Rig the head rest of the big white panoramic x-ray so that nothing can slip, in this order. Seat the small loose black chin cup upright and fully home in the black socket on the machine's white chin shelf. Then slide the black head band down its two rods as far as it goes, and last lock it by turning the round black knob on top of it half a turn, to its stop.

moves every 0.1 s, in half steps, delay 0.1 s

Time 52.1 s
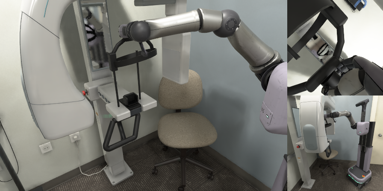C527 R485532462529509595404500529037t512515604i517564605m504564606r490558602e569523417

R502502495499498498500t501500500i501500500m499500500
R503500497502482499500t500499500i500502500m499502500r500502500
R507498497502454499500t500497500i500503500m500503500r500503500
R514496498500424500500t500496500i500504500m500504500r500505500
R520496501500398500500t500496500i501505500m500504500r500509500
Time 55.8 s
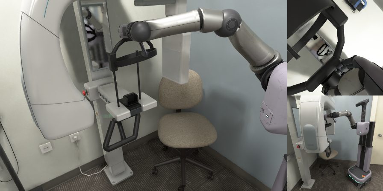C527 R485532462529509595404500529036t512516604i517564605m503564605r490559602e570522416

R500500496t500504500i500497500m500497500
Rt500501500i500500501m501500500
Rt500499500i500502500m500502500r500502500
R500500496t500498500i500503500m500503500r500503500
Rt500496500i500504500m500504500r500505500
Rt500493500i501507500m500507500r500510500
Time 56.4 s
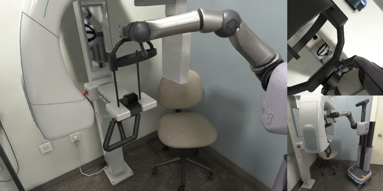C527 R485532462529509595404500529042t512513605i517567606m503567606r490562602e569523416

Rt500490500i501512500m500508500r500513500
Ri501512499r500512500
Ri501510499
Ri502505499
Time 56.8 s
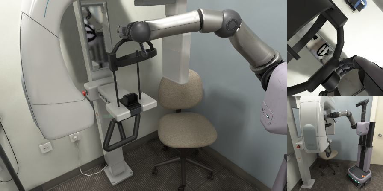C527 R485532462529509595404500529061t512504605i517579605m503575606r490575602e569523416

R501498497
R500498496i501500500
R498498484500496500500i501499500
R491496463500488500500
R487494441500478500500i501498500
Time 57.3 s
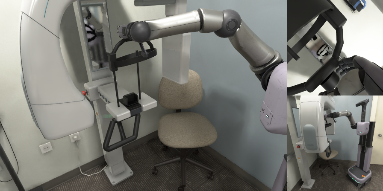C527 R485532460527509596404500527062t512503605i518580605m503575606r490576602e570522415

R486492424500472500500i501498500
R494490421500466500500i500497500
R510492425500458500500i499497501
R527494433500450500500
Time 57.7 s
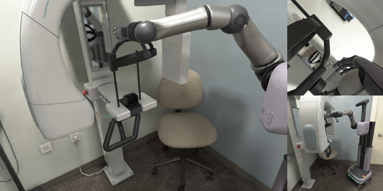C527 R482531447508509599400500508061t512503605i518577605m503575606r490576602e576517411

R542496438500446500500
R545498445500448500500i500499500
R541500451498454501500
R529500465499466498500e562470505
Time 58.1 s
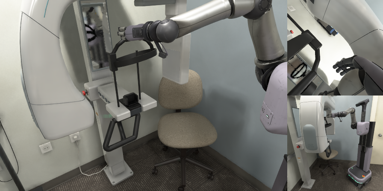C527 R488530438478508597403500478060t512503605i518576606m503575606r490576602e591506412

R517500478499480498500
R507500491
hold
hold
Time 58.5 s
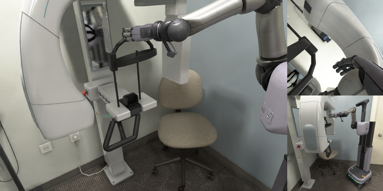C527 R490531435469509595405500469060t512503605i518575606m503575606r490576602e596504412

hold
hold
hold
hold
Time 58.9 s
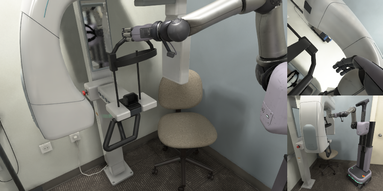C527 R490531435469509595405500469060t512503605i518575606m503575606r490576602e596504412

R500500500
hold
hold
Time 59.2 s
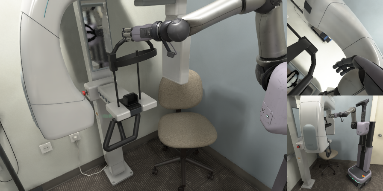C527 R489531435469509595405500469060t512503605i518575606m503575606r490576602e596504412

R502498499
hold
hold
hold
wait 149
done
